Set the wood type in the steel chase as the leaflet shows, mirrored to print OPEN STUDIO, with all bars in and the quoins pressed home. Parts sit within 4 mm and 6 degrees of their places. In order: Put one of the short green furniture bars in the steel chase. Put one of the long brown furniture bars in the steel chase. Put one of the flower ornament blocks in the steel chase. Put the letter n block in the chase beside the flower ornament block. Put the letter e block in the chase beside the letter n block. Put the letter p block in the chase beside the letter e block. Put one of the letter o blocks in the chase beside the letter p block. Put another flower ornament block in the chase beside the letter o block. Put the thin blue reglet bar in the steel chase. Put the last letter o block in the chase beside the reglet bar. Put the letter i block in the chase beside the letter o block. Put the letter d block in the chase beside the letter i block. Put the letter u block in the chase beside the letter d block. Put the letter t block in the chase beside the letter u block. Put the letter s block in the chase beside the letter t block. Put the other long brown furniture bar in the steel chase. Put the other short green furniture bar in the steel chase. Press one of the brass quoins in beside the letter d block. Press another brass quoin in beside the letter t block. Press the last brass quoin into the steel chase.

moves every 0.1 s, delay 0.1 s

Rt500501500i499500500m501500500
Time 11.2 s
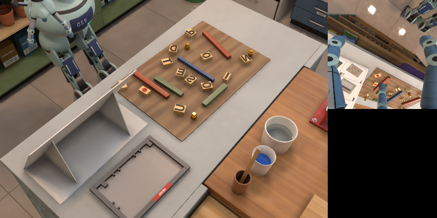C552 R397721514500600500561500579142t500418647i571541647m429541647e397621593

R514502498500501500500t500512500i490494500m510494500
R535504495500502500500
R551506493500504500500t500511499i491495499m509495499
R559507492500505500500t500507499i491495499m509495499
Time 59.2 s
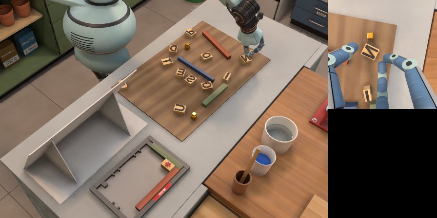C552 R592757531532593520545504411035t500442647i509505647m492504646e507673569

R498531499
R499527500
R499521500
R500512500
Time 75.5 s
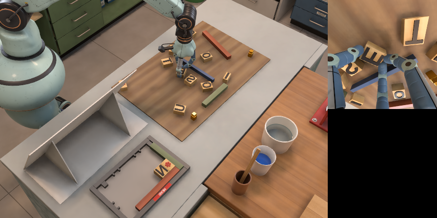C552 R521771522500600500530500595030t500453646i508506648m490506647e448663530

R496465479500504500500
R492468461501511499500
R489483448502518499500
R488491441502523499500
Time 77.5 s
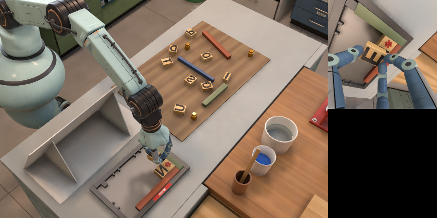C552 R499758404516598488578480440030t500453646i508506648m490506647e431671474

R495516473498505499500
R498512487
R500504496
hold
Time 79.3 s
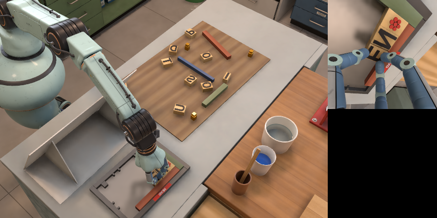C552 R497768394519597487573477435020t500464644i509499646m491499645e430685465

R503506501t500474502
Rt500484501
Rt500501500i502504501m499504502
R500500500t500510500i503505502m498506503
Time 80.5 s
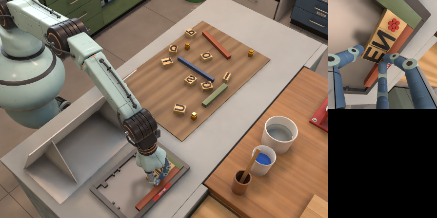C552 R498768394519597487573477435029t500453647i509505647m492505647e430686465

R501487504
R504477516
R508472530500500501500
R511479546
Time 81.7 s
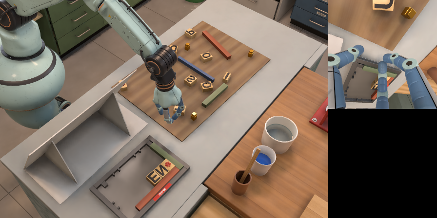C552 R510756449514598490572482433029t500453647i509505647m492505647e436656496

R513499558502501503500
R514500557502501502500
R514500557502501502500
R514499558502500502500
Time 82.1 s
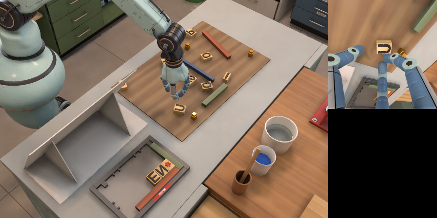C552 R515756474511599492572487431029t500453647i509505647m492505647e438653509

R514499559503500502500
R514500558503501503500
R514500557
R514500558502501502500
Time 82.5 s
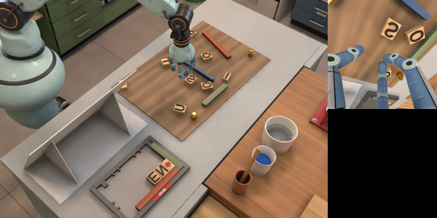C552 R521755501507600494571491430029t500453647i509505647m492505647e441653521

R513500558502501502500
R514500559502501502500
R515500559502501502500
R514500559
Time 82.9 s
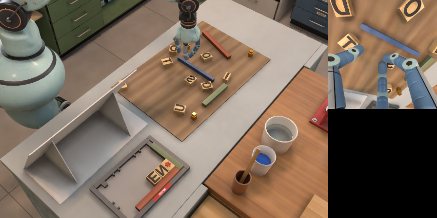C552 R526755526504600496570495429029t500453647i509505647m492505647e444657532

R514500559502500501500
R514501557502500501500
R514502557502501501500
R514503557502501501500
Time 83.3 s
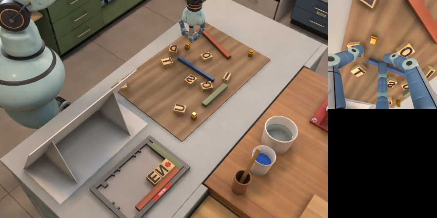C552 R532755552501600498570498429029t500453647i509505647m492505647e448666543

R512505551
R509511538
R505513523
R503509511
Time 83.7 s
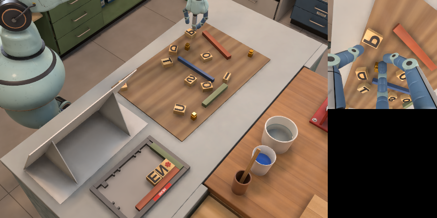C552 R536759572500600499570499428029t500453647i509505647m492505647e452680552

hold
hold
hold
hold
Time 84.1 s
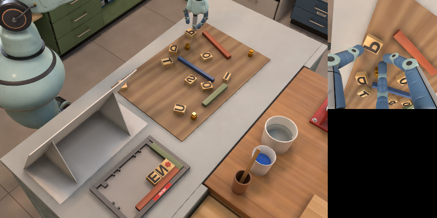C552 R537760574501600500570499428029t500453647i509505647m492505647e453683554

hold
R500500499
hold
R500500499
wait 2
Rt500495500
Rt500489500
hold
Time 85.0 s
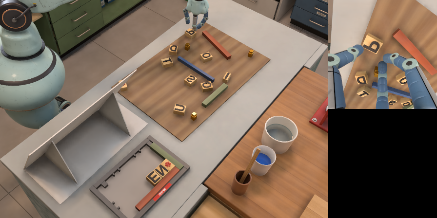C552 R537760573501600500570499428030t500450647i509505647m492505647e453683553

hold
hold
hold
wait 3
R499513501500500501500
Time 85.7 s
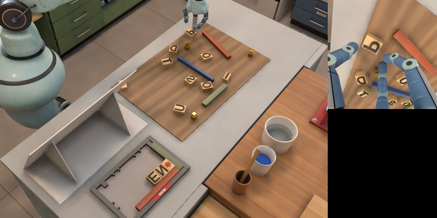C552 R537760573501600500570499428036t500442647i509505647m492505647e453683553

R498525501
R499526501
R500521501
R500511500
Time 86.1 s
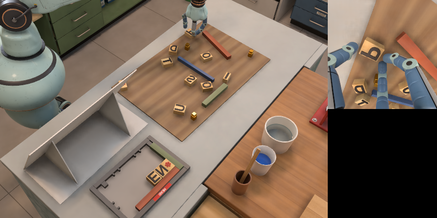C552 R536769574499600500570500428036t500442647i509505647m492505647e454687554

R500504500
hold
hold
Rt500511500
hold
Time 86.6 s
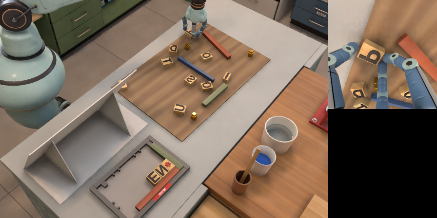C552 R536771574500600500570500428036t500442647i509505647m492505647e454688554

hold
Rt500506499
Rt500508499m500499500
Rt500510498m500498499
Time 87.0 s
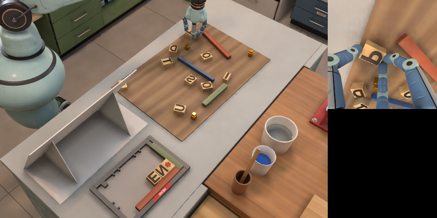C552 R536771574500600500570500428031t500451647i509506647m492506647e454688554

Rt500511498i499497500m499496499
Rt500512497i499495499m499494498
Rt500511498i499493498m500492498
hold
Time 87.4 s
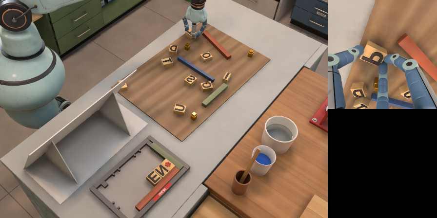C552 R536771574500600500570500428030t500454646i508507647m491507647e454688554

hold
R498481491
R495464480
R490466464
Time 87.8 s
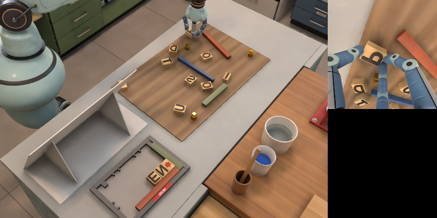C552 R536766571500600500570500428030t500453646i508507647m490506647e454686553

R486482451499500500500
R486491444499499499500
R485495442499499499500
R484497442498500499500
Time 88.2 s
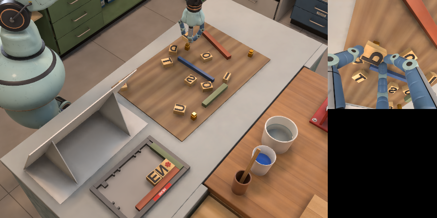C552 R530758549501600499570498429030t500453646i508507647m490506647e449667545

R485498442498500499500
R485499443498499499500
R485499442498499499500
R485499442498499499500
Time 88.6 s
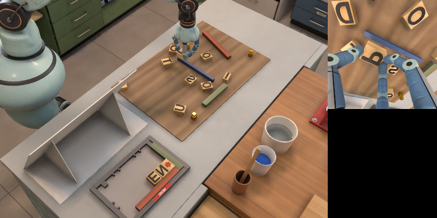C552 R524758524504600497571495429030t500453646i508507647m490506647e445658534

R485499442498500499500
R485499443498500499500
R485499443497499498500
R485500443497499498500
